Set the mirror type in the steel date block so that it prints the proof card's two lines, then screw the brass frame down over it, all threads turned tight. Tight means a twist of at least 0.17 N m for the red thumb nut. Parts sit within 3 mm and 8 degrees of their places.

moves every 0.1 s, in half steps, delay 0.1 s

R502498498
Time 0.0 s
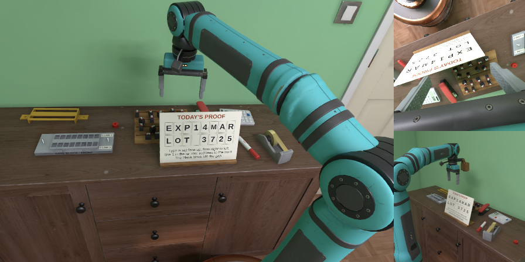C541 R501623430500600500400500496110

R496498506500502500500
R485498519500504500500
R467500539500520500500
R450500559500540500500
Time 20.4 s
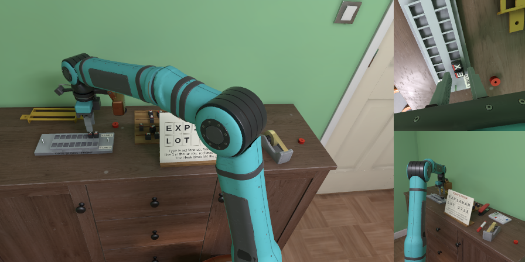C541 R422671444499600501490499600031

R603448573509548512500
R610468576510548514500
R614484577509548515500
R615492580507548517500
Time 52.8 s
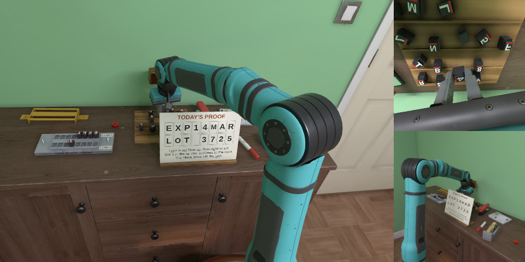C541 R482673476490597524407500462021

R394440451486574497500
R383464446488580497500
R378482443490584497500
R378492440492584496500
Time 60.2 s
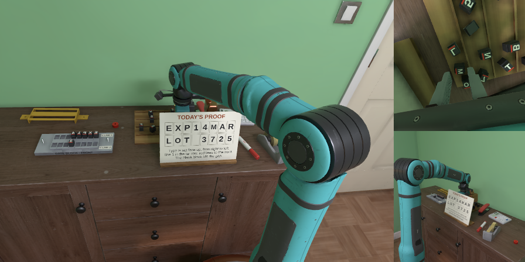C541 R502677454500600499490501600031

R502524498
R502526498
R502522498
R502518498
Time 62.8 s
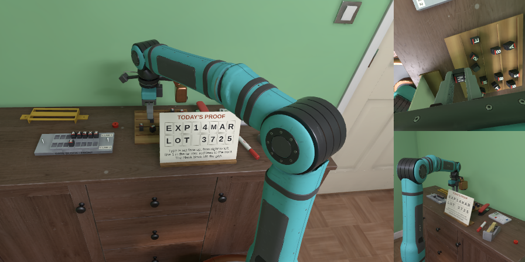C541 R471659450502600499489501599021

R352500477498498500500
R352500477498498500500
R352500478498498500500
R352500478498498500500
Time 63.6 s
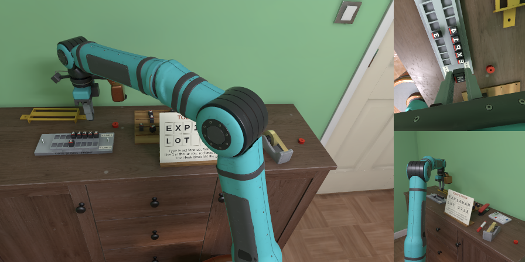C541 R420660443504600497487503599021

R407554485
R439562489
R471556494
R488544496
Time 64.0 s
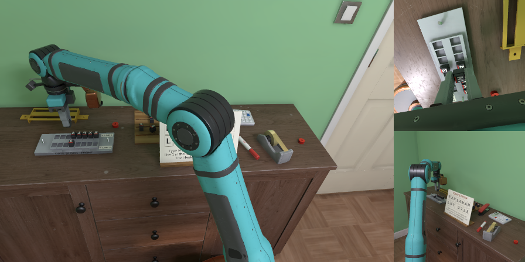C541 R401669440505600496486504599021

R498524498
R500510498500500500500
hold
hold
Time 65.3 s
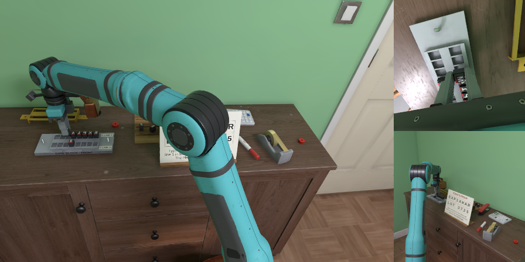C541 R400678440505600496486504599021

R502510498
R502510498
R502506498
R500502500
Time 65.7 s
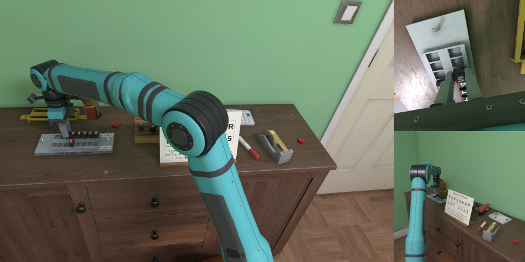C541 R400680440505600496486504599021

hold
R498498502
R500500500502500502500
R500502500503500505500
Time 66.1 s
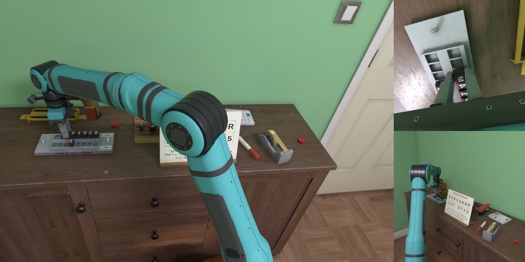C541 R399681440505600496486504599021

R500506498505500507500
R502508498507500509500
hold
R502502498
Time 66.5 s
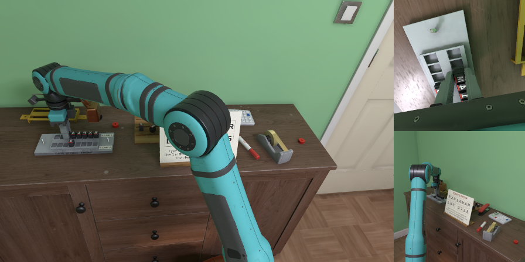C541 R400682440501600499486501599021

hold
hold
R502496498502500502510
hold
hold
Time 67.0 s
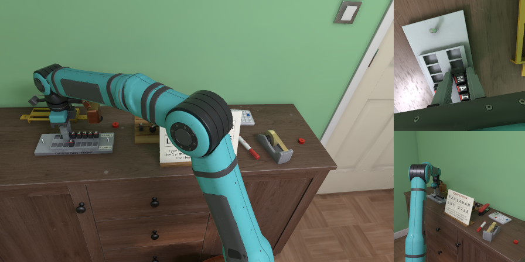C541 R400682440500600500486500599027

hold
R502488498
R502470498
R508440501
R521408511500498500500
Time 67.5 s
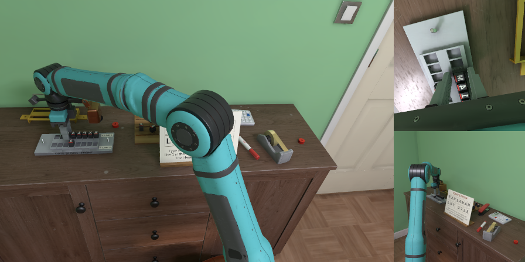C541 R400681440500600500486500599031

R547394527500496500496
R580402548500492500500
R607426565500490500500
R625454576500488500500
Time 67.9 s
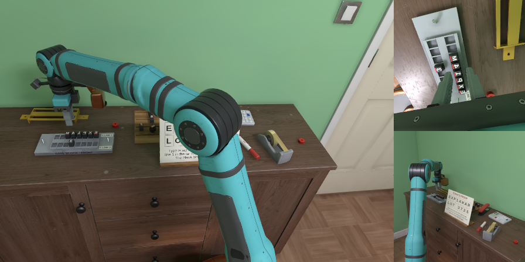C541 R406665444500600500484500599027

R632474579500488500500
R632488582500488498500
R635494583500488498500
R635498582500488498500
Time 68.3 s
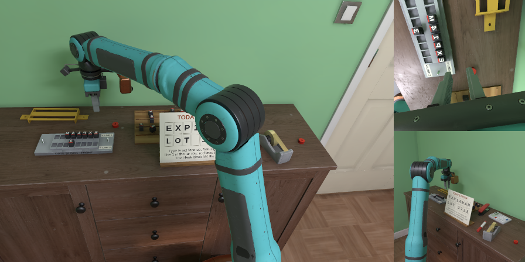C541 R427660458499600500477500597027

R636500583500488500500
R635504582502488501500
R630518581502488499500
R621538574503488499500
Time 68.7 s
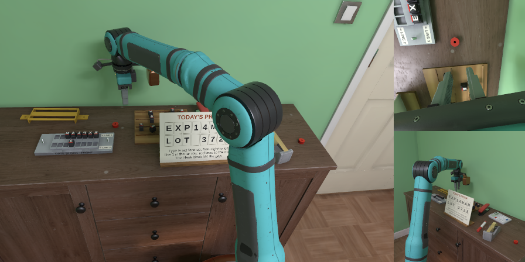C541 R450660472499600499470501595027

R600558559501490498500
R570572542
R540570524501496498500
R520558510
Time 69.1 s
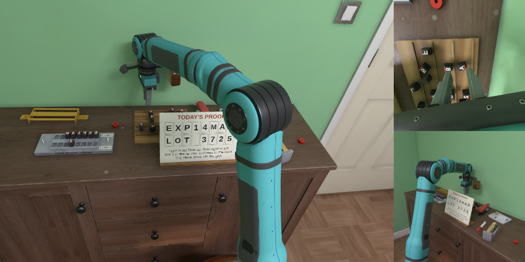C541 R468669483500600499464501593027

R508538501
hold
R503504499
hold
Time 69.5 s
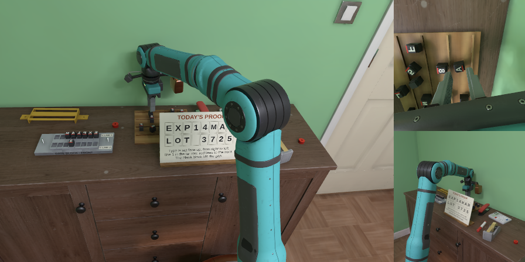C541 R470677485500600500463501593027

hold
R501506498
R501516498
R501524498
R503526499
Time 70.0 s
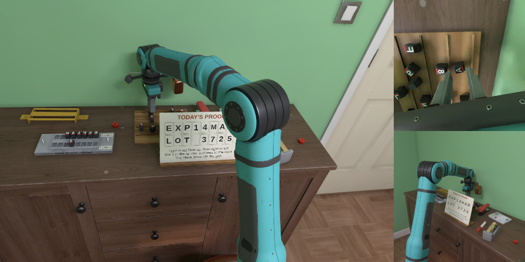C541 R470678485501600500463500593027

R503522499
R503518499
R501510498
R501504498
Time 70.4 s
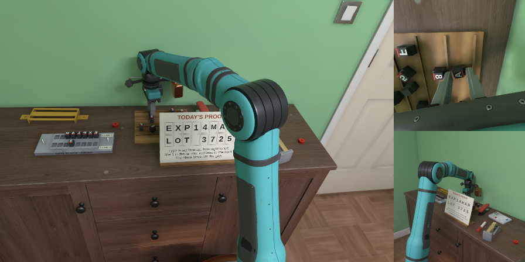C541 R471683485501600500463501593027

hold
hold
R503498499501500503473
hold
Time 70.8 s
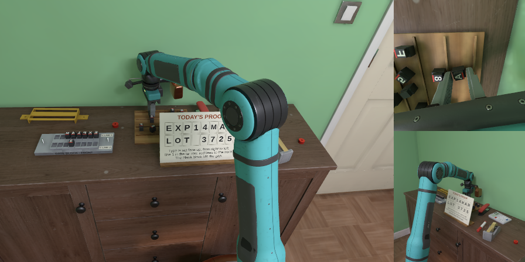C541 R470684485500600500463500593027

hold
R501496498500500500500
hold
hold
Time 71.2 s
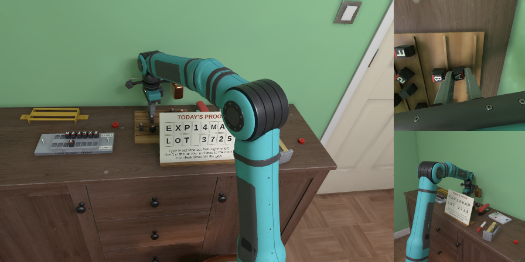C541 R470684485500600500463500593021

hold
R503480499
R501456496500498500500
R498420488500490500500
R491396475500480500500
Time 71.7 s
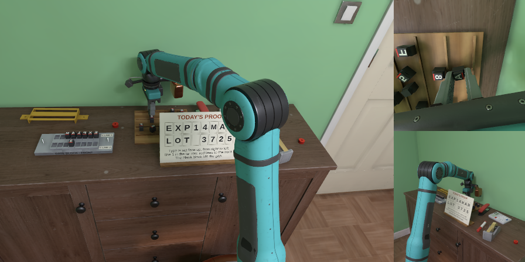C541 R470682485500600500463500593021

R478398454500458500500
R466416434498438499500
R459440424498422499500
R454460421498418499500
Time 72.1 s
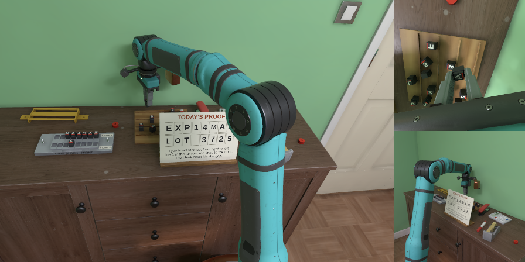C541 R467666479500600500444500583021

R450474423498416499500
R446482425497416500500
R443488428497416499500
R439494430496418502500
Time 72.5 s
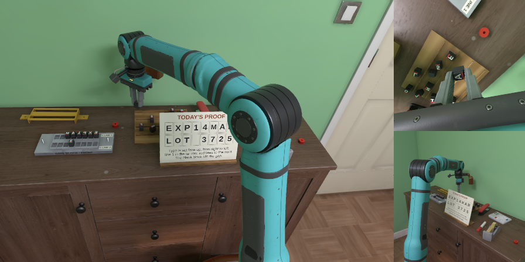C541 R459660466502600499411502546021

R435496432498418501500
R430496436496418501500
R427496441496416500500
R423498447496416500500
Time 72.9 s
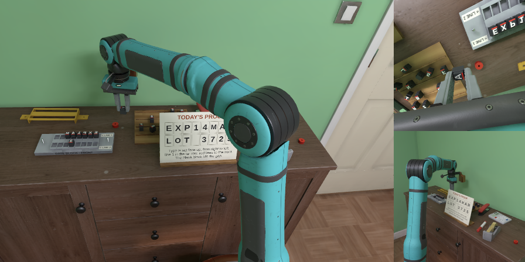C541 R447660454502600499400502498021

R420498450496416501500
R419498455496418501500
R417496461497418503500
R413496466496418502500
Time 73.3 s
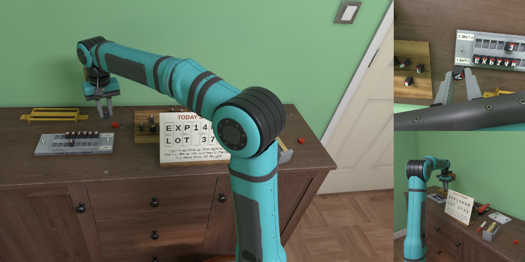C541 R435660447504600498410502456021

R412498471496418502500
R412500476496416501500
R411506482494416502500
R412512486494418501500
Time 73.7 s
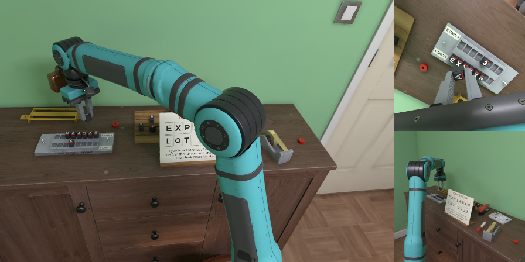C541 R418660441504600498448500415021

R410522490495420502500
R412534494496424501500
R426548495496438503500
R442558498496456502500
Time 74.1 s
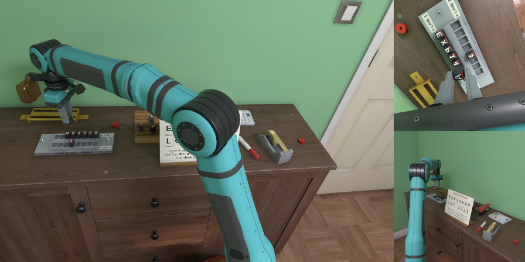C541 R403664439505600497493497400021

R466556499498476502500
R484542499
R496524498
hold
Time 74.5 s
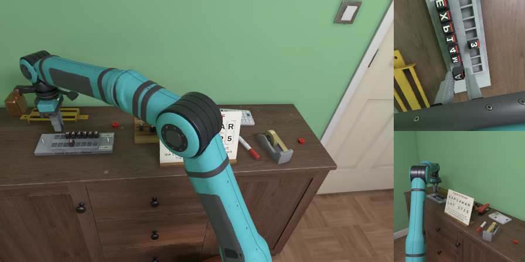C541 R394673439505600496514495401021

R502500498
hold
hold
R502500498
R502504498
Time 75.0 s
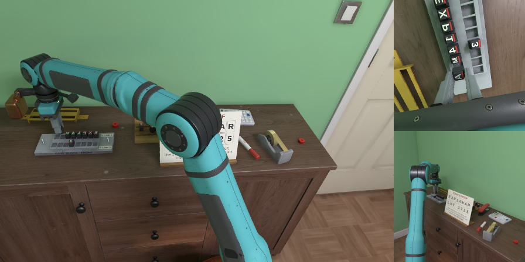C541 R394675439505600496514496401021

R502508498
R502510498
R502510498
R502510498
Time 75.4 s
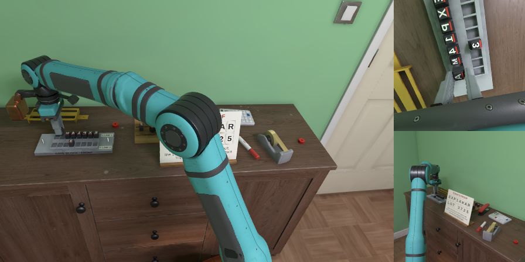C541 R394677439505600496514496401021

R502512498
R502512498
R502510498
R502508498
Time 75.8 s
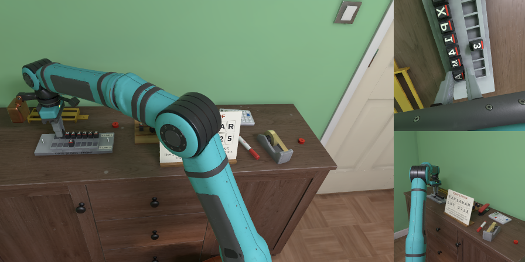C541 R395679439505600496514496401021

R500506500
hold
hold
R500498500
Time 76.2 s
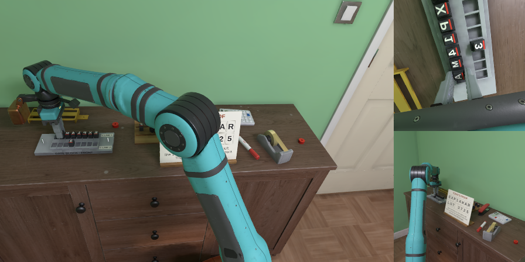C541 R394681439505600496514496401021

R500500500502500502500
R500502500503500505500
R502504498505500507500
R503506496507500509500
R503504496
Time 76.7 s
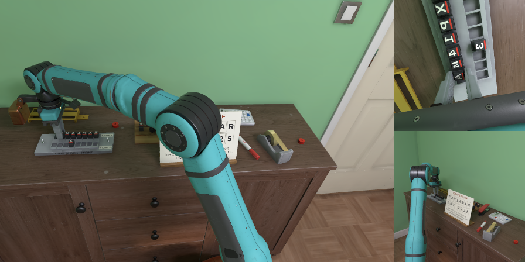C541 R394681439503600498514497401021

hold
hold
hold
R502496498500500500510
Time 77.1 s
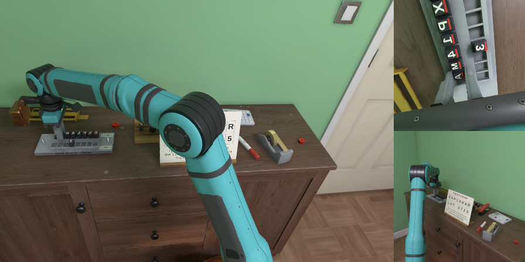C541 R394682439500600500514500401021

hold
hold
hold
R502488498
R502472498
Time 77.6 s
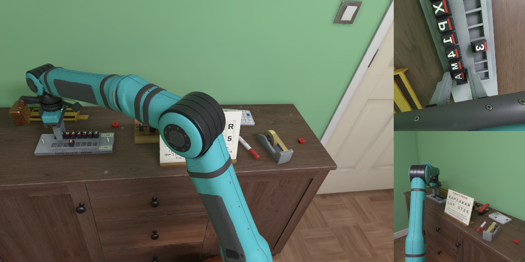C541 R394682439500600500514500401031

R508444501
R519414507
R544398518502498500500
R576402533
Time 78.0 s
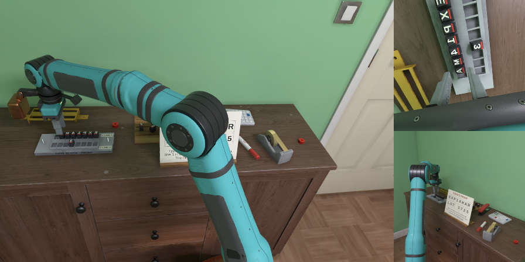C541 R396673440500600500514500401031

R606422547500496500500
R625448557
R634470561500496500500
R638486562
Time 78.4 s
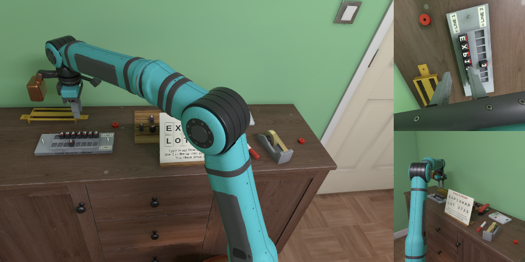C541 R413661448500600500516500401031

R640494563500496500500
R639496564
R639496565500496498500
R639496564502496498500
